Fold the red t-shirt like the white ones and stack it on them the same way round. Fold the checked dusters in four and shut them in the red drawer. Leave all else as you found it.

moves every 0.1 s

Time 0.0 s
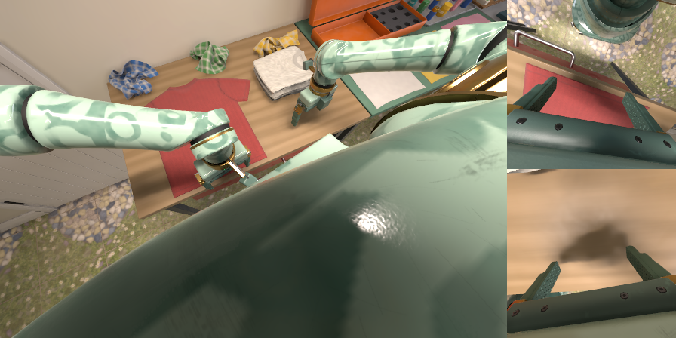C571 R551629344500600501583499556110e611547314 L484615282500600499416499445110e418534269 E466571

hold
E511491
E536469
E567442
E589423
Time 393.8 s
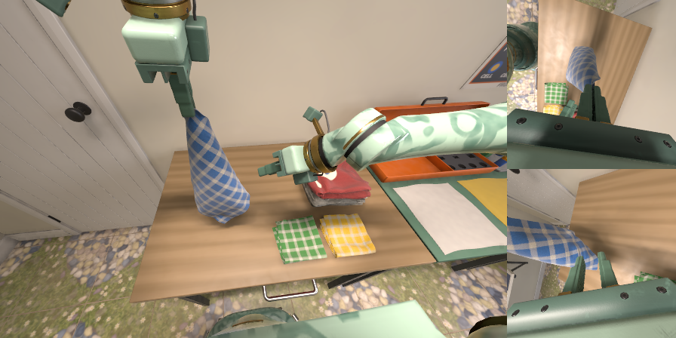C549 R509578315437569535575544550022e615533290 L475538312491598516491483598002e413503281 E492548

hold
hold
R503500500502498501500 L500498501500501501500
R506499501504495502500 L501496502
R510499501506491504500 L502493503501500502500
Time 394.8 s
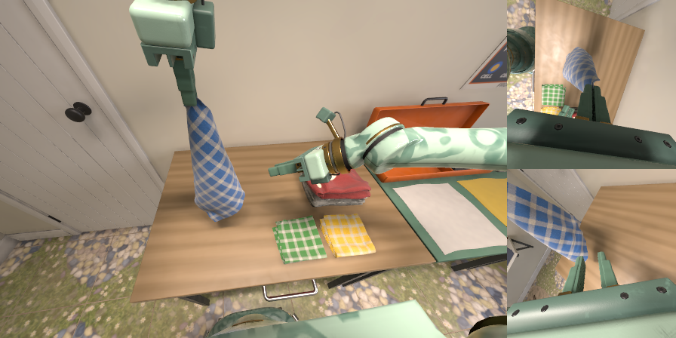C549 R514578316423557529555537575022e625538279 L476535315486598518492481598002e417499280 E492548

R504501500510487504500 L502495502
R503501500510487504500 L502496503
R503502501510488504500 L501496503500500501500
R503503500510488504500 L501496502
R502503500510487504500 L501496502501500501500
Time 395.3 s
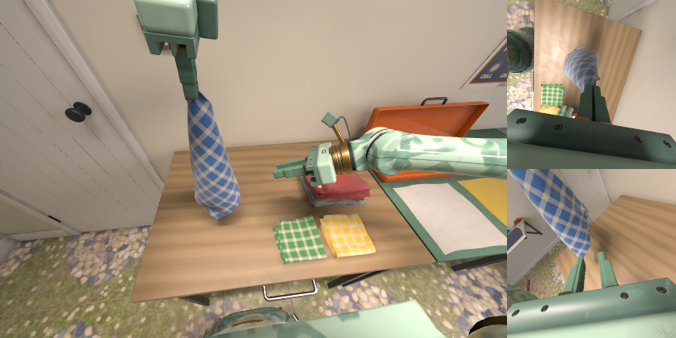C549 R516579317414547520535526590022e627541275 L477533316485597518493481598002e420497280 E492548

R501504500511487504500 L501496502
R501505501511487505500 L501497502
R501505501510487505500 L502497501500500501500
R500505501510487505500 L502498501
R499505500510487504500 L501498501501500501500
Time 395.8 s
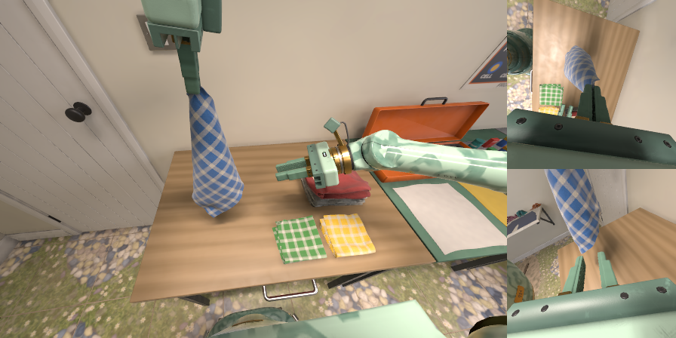C549 R517582318408538507512510599022e627549274 L478531317484597518493480598002e422496280 E492548

R499504500509490504500
R499503500506493503500
R500502500503496501500 L501499499
hold
hold
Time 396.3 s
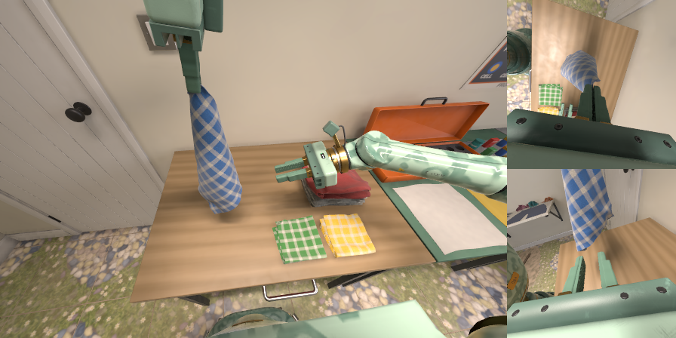C549 R517584318406534500500501600022e625553275 L478531317483597519493480598002e422496279 E492548

hold
hold
hold
hold
hold
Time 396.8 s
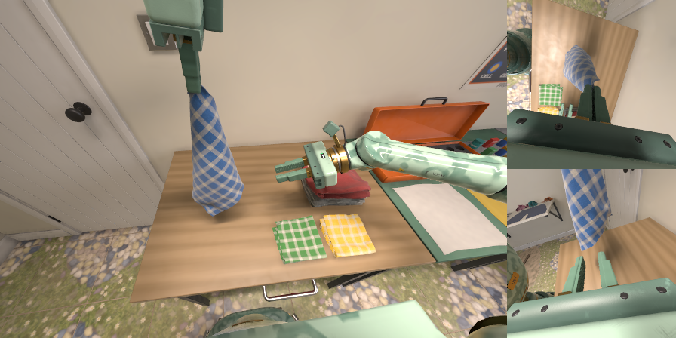C549 R517584318406534500500501600022e625553275 L478531317484597519493480598002e422496279 E492548

hold
hold
hold
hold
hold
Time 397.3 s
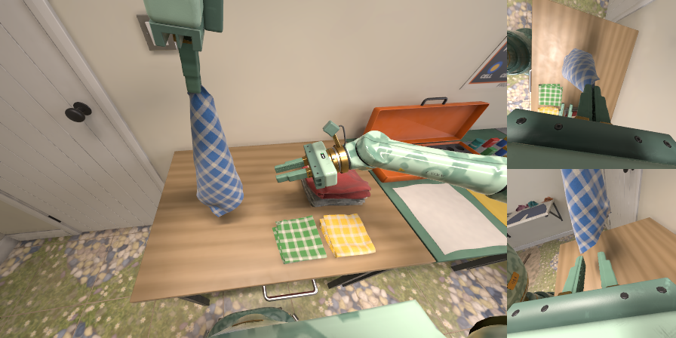C549 R517584318406534500500501600022e625553275 L478531317484597519493480598002e422496280 E492548

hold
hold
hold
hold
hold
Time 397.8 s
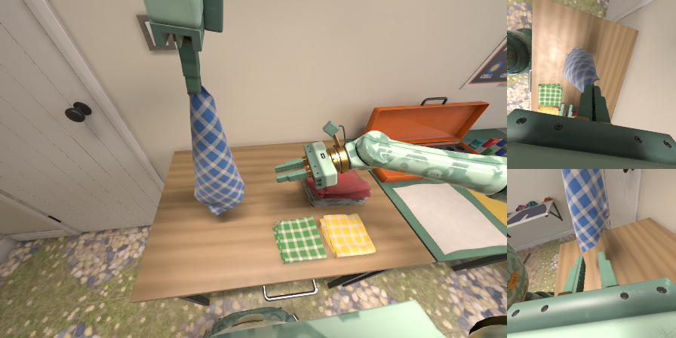C549 R517584318406534500500501600022e626553275 L478531317484597519493480598002e422496280 E492548

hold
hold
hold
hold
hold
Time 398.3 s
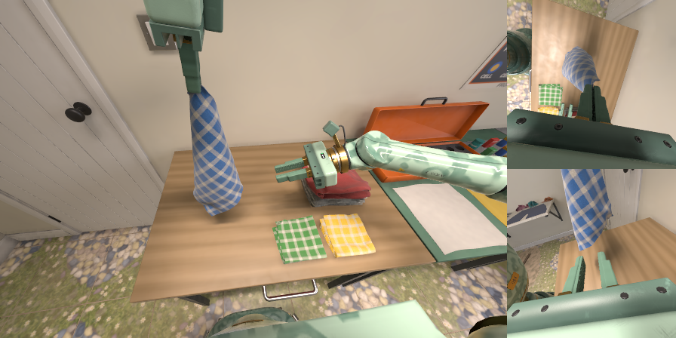C549 R517584318406534500500501600022e626553275 L478531317484597519493480598002e422496280 E492548

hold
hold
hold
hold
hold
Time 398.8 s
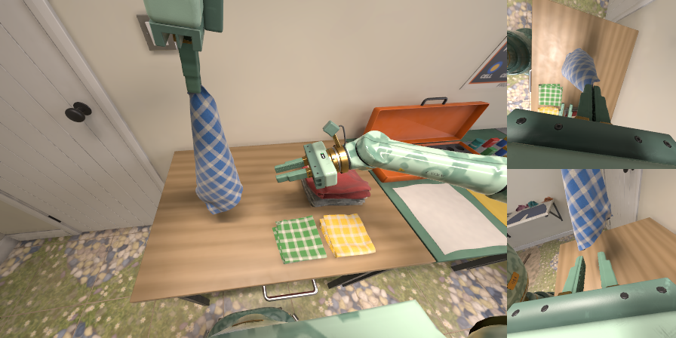C549 R517584318406534500500501600022e626553275 L478531317484597519493480598002e422496280 E492548

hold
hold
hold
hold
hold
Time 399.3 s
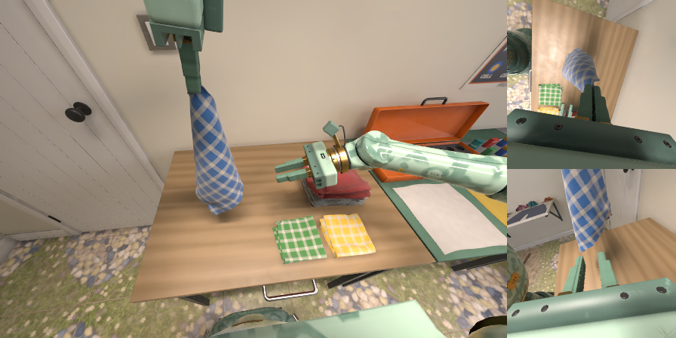C549 R517584318406534500500501600022e626553275 L478531317484597519493480598002e422496280 E492548

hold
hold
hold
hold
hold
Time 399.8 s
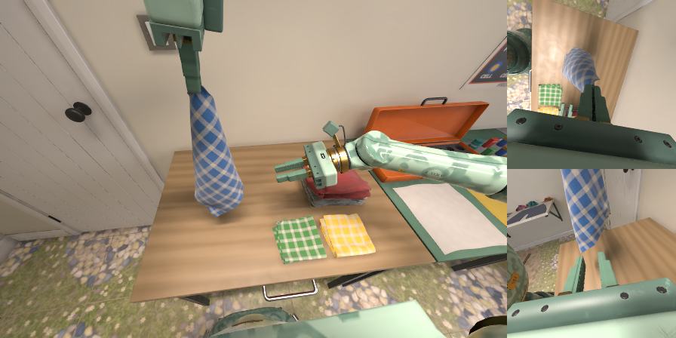C549 R517584318406534500500501600022e626553275 L478531317484597519493480598002e422496280 E492548

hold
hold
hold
L499500499500503500500
L499500499500507500500
